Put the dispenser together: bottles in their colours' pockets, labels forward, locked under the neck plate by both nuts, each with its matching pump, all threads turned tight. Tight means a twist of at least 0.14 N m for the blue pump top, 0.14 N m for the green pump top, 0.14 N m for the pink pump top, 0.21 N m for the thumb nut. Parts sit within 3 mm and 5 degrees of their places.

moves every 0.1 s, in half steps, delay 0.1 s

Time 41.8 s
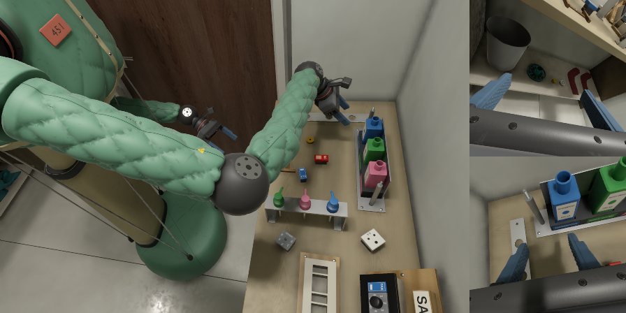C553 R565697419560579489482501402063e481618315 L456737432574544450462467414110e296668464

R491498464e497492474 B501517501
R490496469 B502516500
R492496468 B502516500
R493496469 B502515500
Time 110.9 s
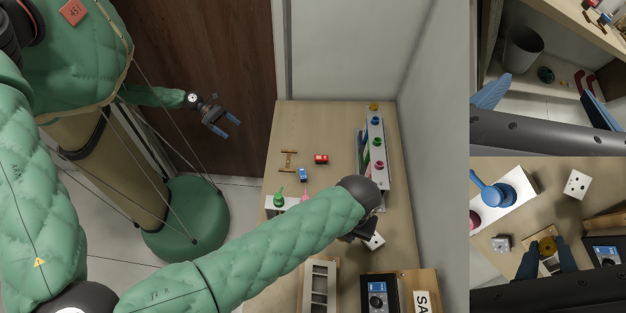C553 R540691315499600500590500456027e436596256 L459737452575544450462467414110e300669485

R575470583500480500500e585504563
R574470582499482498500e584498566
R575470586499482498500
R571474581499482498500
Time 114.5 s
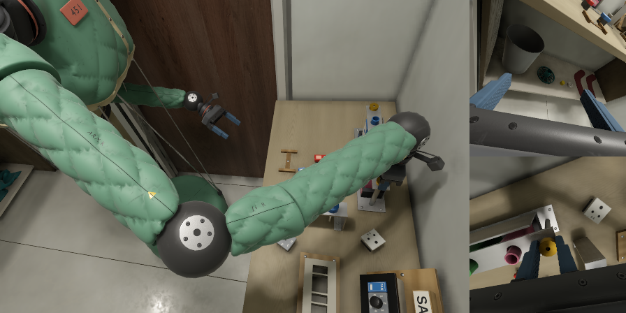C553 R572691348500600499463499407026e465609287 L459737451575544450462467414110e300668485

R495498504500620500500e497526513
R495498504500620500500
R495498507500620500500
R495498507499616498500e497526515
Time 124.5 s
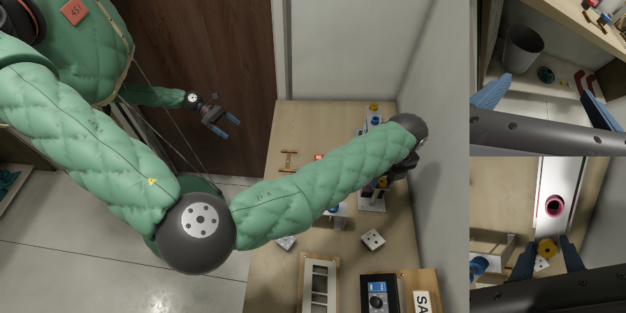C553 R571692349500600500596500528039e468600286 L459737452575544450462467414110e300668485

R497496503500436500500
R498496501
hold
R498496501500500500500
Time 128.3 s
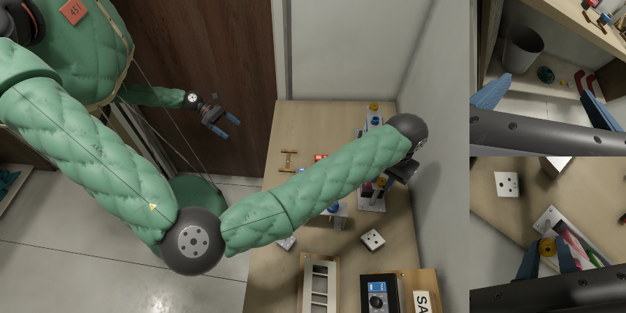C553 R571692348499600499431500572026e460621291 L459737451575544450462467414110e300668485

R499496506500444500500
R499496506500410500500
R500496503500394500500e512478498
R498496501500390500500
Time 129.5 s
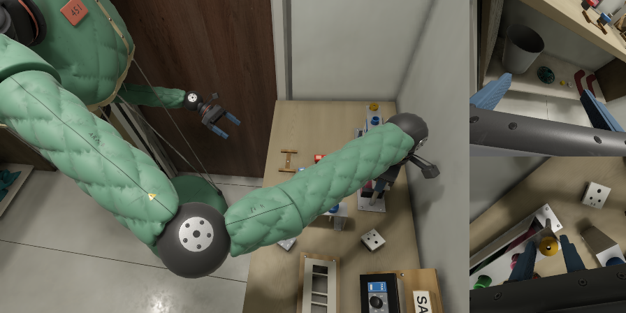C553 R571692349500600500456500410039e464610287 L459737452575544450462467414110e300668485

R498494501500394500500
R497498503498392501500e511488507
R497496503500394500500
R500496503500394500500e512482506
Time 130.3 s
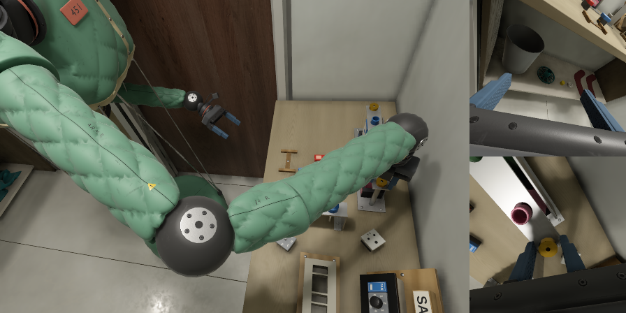C553 R571692349500600500588500453039e467603286 L459737452575544450462467414110e300668485

R498494501499392498500
R498496501499392498500e511490507
R500494503500390500500
R498496504498398501500
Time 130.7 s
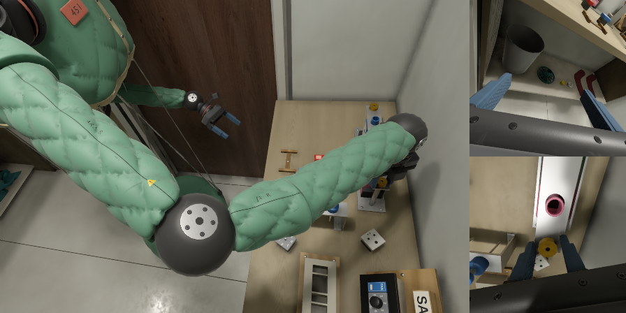C553 R571692349500600500596500528039e468600286 L459737451575544450462467414110e300668485

R497498503500434500500
R497496503500474500500
R497496500500496500500
hold
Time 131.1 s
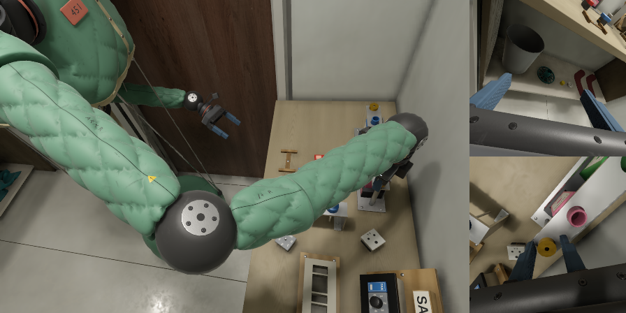C553 R571692349500600500572500570039e468598286 L459737452575544450462467414110e300668485

hold
R498498504500508500482
R498498504500522500500e506500508
R497496503500554500500
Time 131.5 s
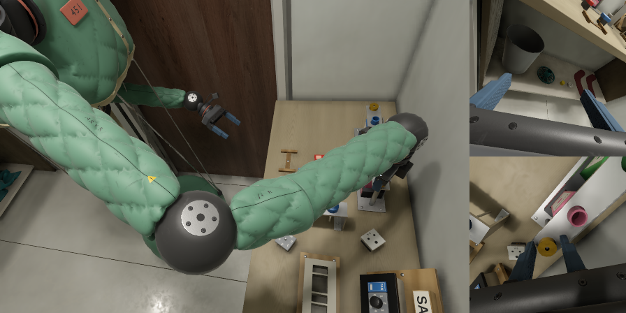C553 R571692349500600500573500568039e468599286 L459737451575544450462467414110e300668485

R498494501499586498500
R500494503499604498500
R500494503500610500500e499514508
R500494503500608500500
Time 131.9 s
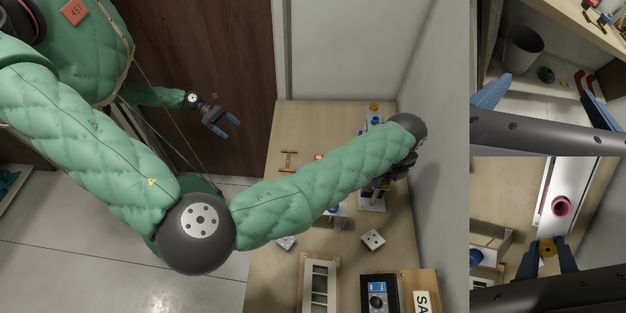C553 R571692349500600500598500521027e468600286 L459737451575544450462467414110e300668485

R500494503500606500490
R497494503500606500500e499516508
R497494503500608497500
R497494503499610498500
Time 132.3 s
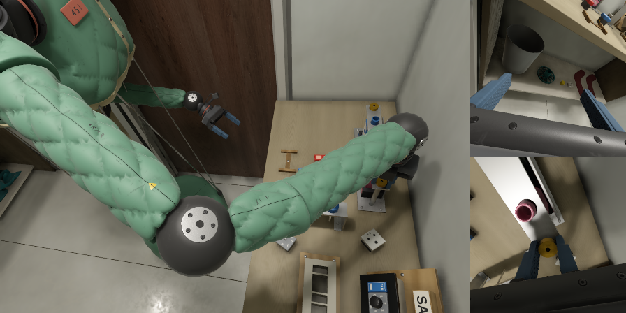C553 R571692349500600500580500440027e466603286 L459737452575544450462467414110e300668485

R497494503500608500500e500518510
R497494503500608500500
R497494505500608500500
R497494505500608500500e499520511
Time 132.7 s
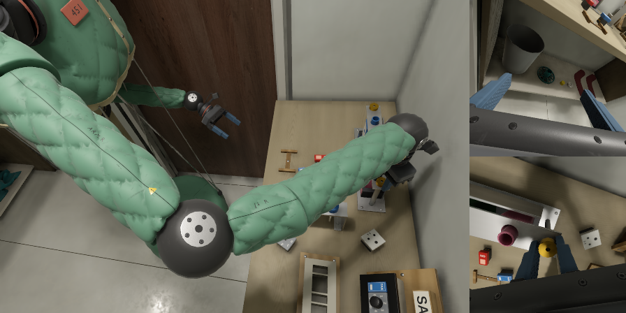C553 R571692349500600500524500403027e466606287 L459737451575544450462467414110e300668485

R497494505500608500500
R497494505500606500500
R498494504500608500500e500518513
R498494504500608497500
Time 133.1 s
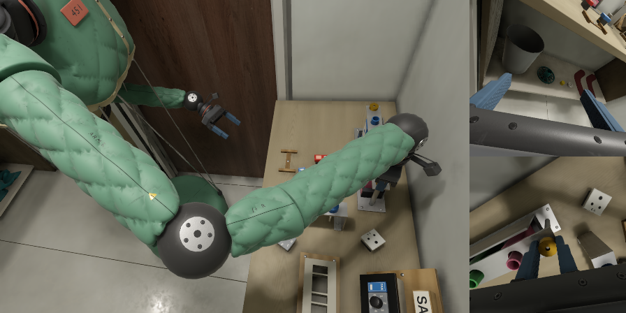C553 R571692348500600500449499414026e464610287 L459737451575544450462467414110e300668485

R498494504500610497500
R498494504500608500500
R498494504502608499500e499522514
R499494506502608499500
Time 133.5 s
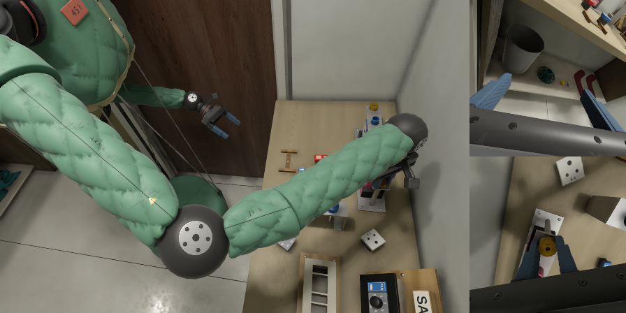C553 R571692348500600499404500474026e462614289 L459737452575544450462467414110e300668485

R498494504500610500500
R498494504499610498500e499524514
R498494504499600498500
R499494506499564498500
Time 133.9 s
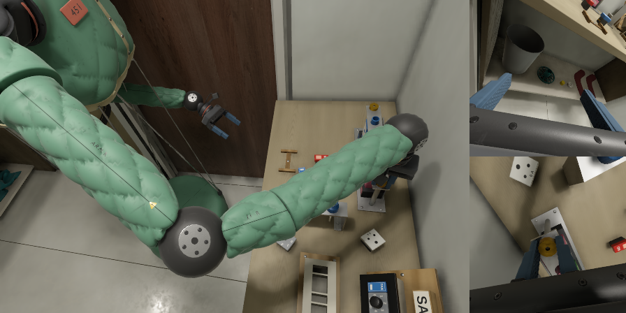C553 R571692348500600500413500550026e461619290 L459737451575544450462467414110e300668485

hold
hold
hold
R498494504502492499513
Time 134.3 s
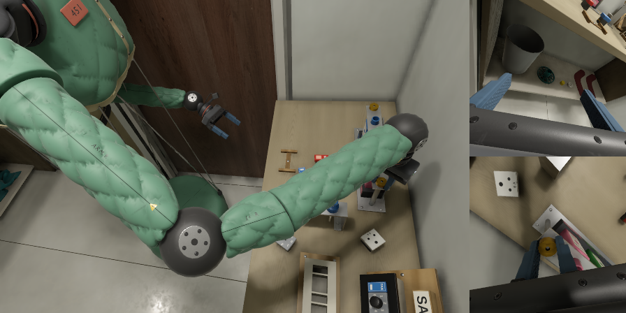C553 R571692348500600500431500572026e460621291 L459737451575544450462467414110e300668485

R498494504502478499500
R498494504499444498500e511484501
R498496501499412498500
R498496501500396500500
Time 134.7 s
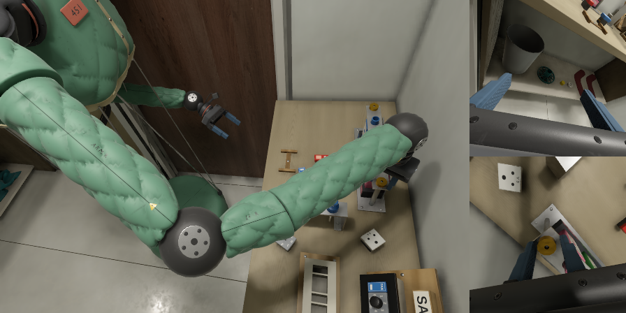C553 R571692349500600500419500558039e461619290 L459737452575544450462467414110e300668485

R498498501501390502500e514476499
R498496501500392500500
R497496500500392500500
R497496503500390500500
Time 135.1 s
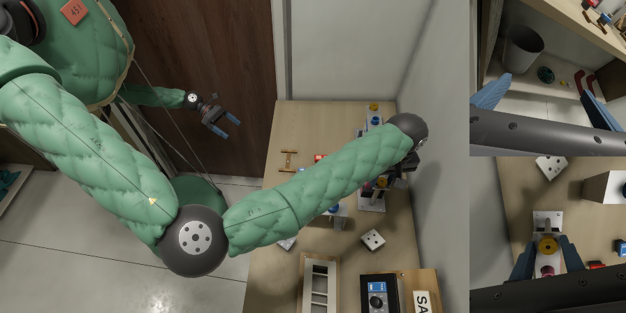C553 R571692349500600500401500487039e463614289 L459737451575544450462467414110e300668485

R497496503500394500500e514478501
R497496503500392500500
R498494501500394500500
R498498504498394501500
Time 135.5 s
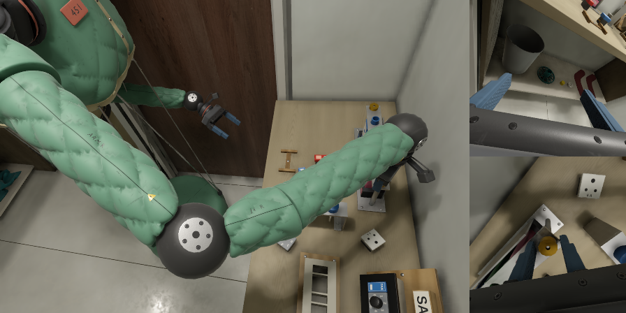C553 R571692349500600500439500421039e464610287 L459737452575544450462467414110e300668485

R500496503500392500500e515482506
R500494503500390500500
R497496500500394500500
R497496503500390500500e512486506
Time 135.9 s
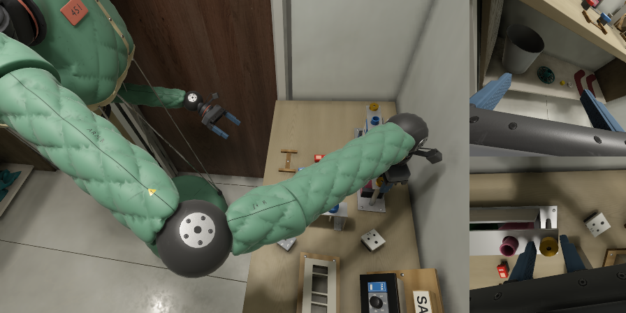C553 R571692349500600500511500401039e465606287 L459737452575544450462467414110e300668485

R497496503500394500500
R498494501500392500500
R498496501500390500500e509486505
R500496503499392498500
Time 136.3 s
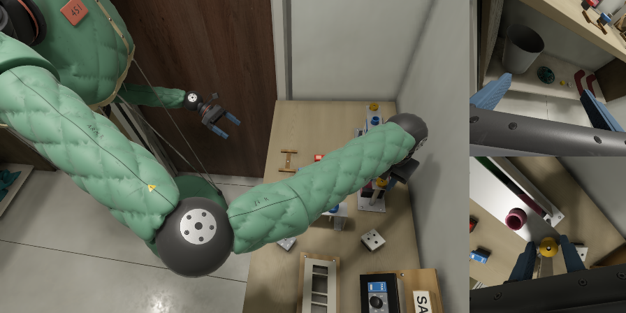C553 R571692349500600500577500437039e466603286 L459737451575544450462467414110e300668485

R498496504499392498500
R497498503498390501500e512488508
R498496501500390500500
R498494501500390500500
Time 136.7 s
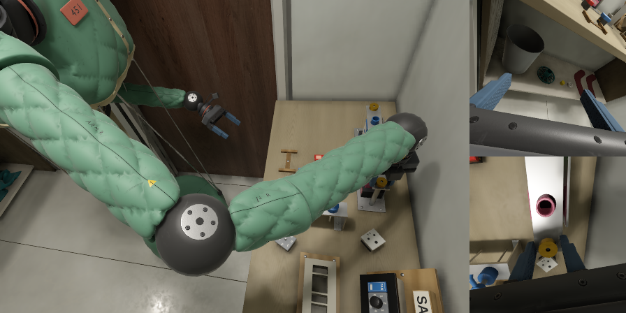C553 R571692349500600500600500509039e468600286 L459737452575544450462467414110e300668485

R496496501500400500500
R497496503500434500500e508492506
R498496501500474500500
R500496503
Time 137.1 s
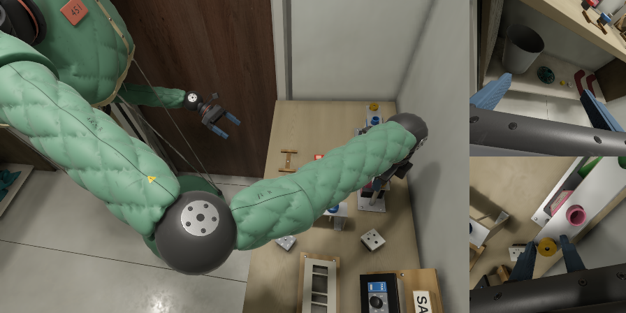C553 R571692349500600500573500568039e468598286 L459737451575544450462467414110e300668485

hold
R497496503500502500482
R498496501500508500500
R498496501500522500500
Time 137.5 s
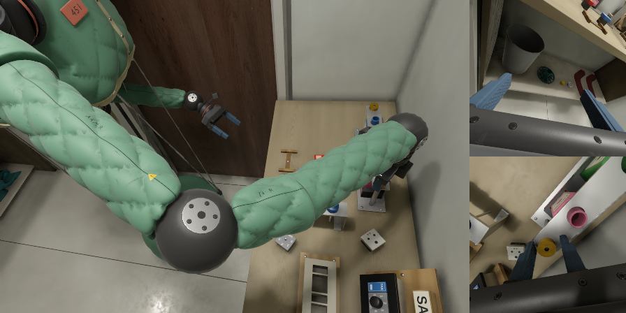C553 R571692349500600500572500570037e469597286 L459737452575544450462467414110e300668485

R500496503499554498500
R500496503499588498500
R500496503500606500492e502514509
R500496503500608500500
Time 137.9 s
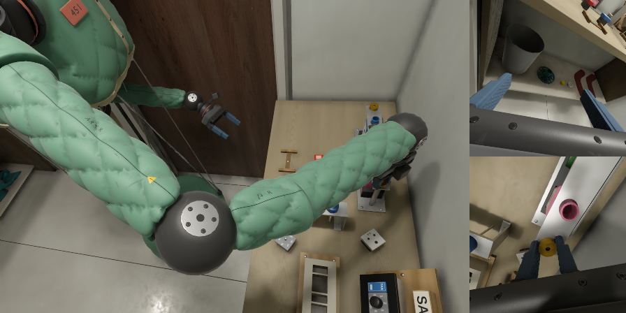C553 R571692349500600499592500540026e468599286 L459737451575544450462467414110e300668485

R500496503500608500500
R498496504500608500500
R498496504499610498500e499516508
R498496504499608498500
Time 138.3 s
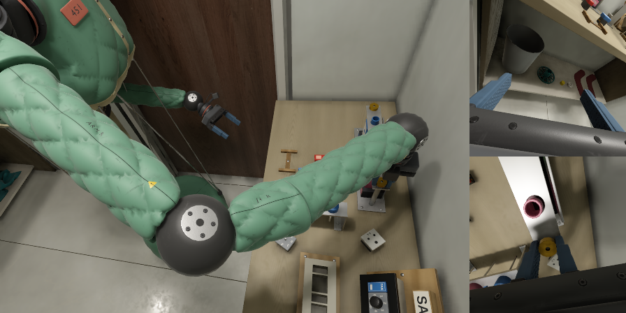C553 R571692349500600500594500465026e467602286 L459737451575544450462467414110e300668485

R498496504500608497500
R498496504500608497500e499518508
R497496503500610500500
R498496504500606500500
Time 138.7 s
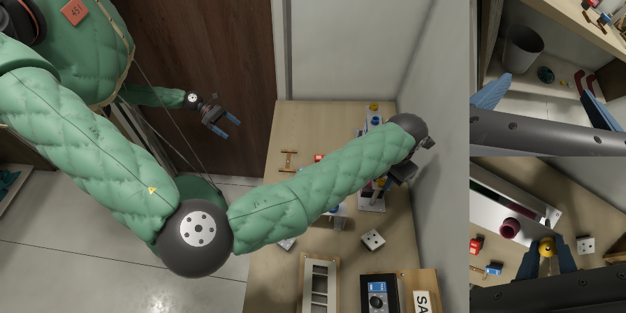C553 R571692349500600500542500409026e466605286 L459737451575544450462467414110e300668485

R497496505500610500500e499520511
R497496505500608500500
R497496505500608500500
R497494505500610500500e497522513
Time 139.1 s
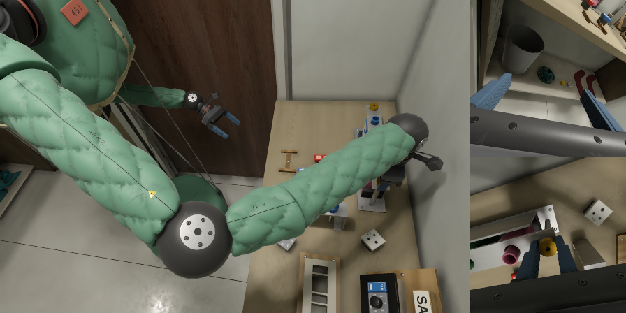C553 R571692348500600500467500405026e465608287 L459737451575544450462467414110e300668485

R497494505500608500500
R497494505499608498500
R498494507499608498500e497522513
R498494507502610499500
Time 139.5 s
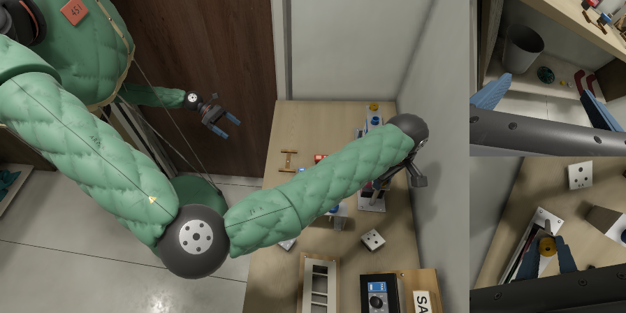C553 R571692348500600499411499455026e463613288 L459737451575544450462467414110e300668485

R498494507502608499500e499522514
R498494507502608499500
R499494506500608497500
R499494506500600497500e499522514
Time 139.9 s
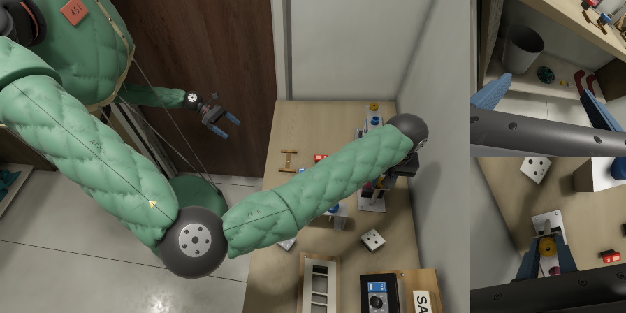C553 R571692348499600500405500531026e461617289 L459737451575544450462467414110e300668485

R499494506502566499500
hold
hold
hold
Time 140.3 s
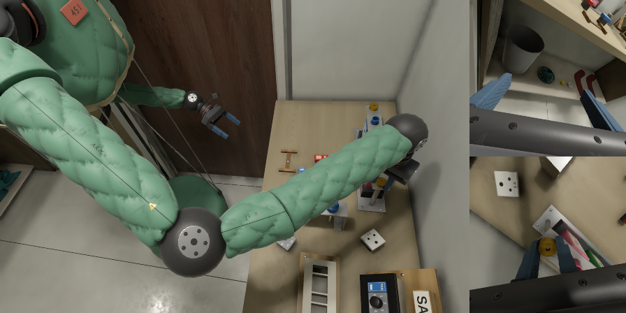C553 R571692348500600500431500572026e460620290 L459737452575544450462467414110e300668485

R499494506500492500513
R499494506500478500500
R499494506502444499500
R497498503502412499500e510482497
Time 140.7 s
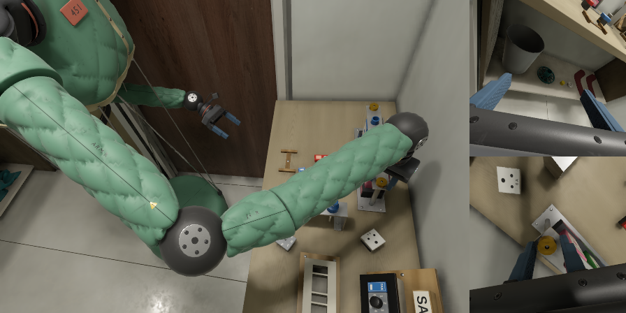C553 R571692349500600499423500564039e461620291 L459737452575544450462467414110e300668485

R498498501500396500500
R498496501500392500500
R498496501500390500500e513478500
R498496501500392500500
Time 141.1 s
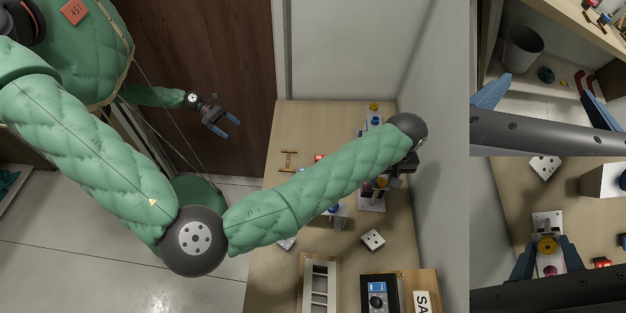C553 R571692349500600500400500495039e462616289 L459737451575544450462467414110e300668485

R498494501500394500500
R497498503500390500500e513484503
R498494501500392500500
R498494501500390500500
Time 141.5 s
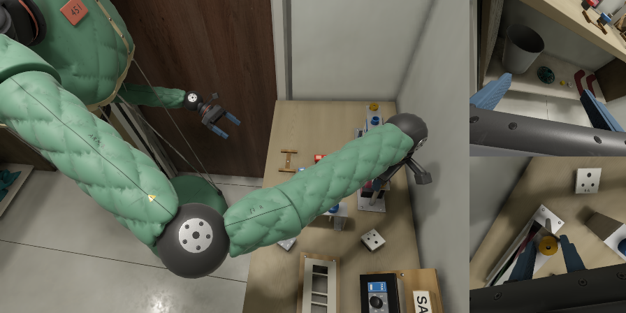C553 R571692349500600500432500427039e463611288 L459737452575544450462467414110e300668485

R497496503500392500500e514482504
R497496503500392500500
R500494503500390500500
R497498503498392501500e512486506
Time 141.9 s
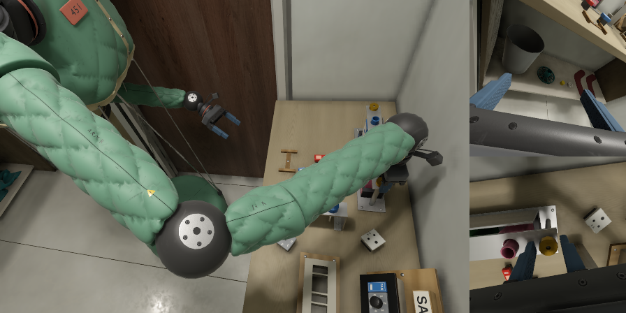C553 R571692349500600500502500400039e465607287 L459737451575544450462467414110e300668485

R498496501499392498500
R498496501500392500500
R497498503498394501500e512486508
R498496504500392500500
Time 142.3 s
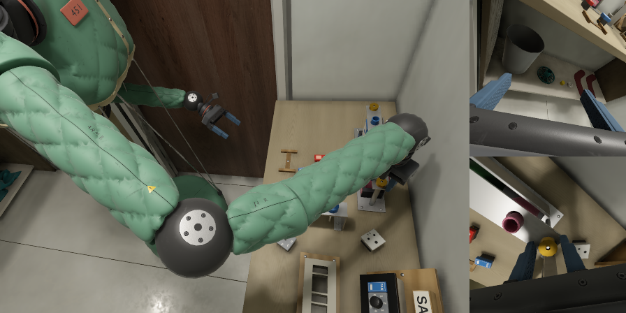C553 R571692349500600500578500437039e467603286 L459737451575544450462467414110e300668485

R500494503500392500500
R497496503500390500500e512486506
R497496503500392500500
R498496501500392500500
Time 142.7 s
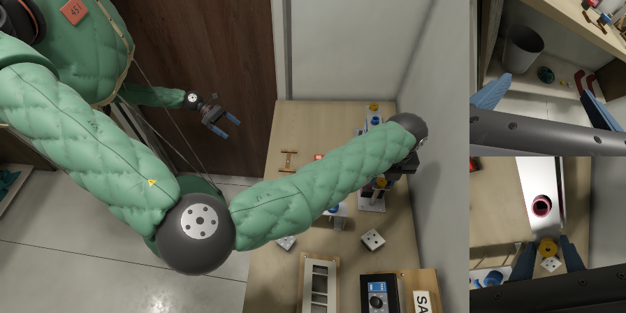C553 R571692349500600500600500499039e468601286 L459737452575544450462467414110e300668485

R498496501500392500500
R498496501500398500500e512490508
R497496503500432500500
hold
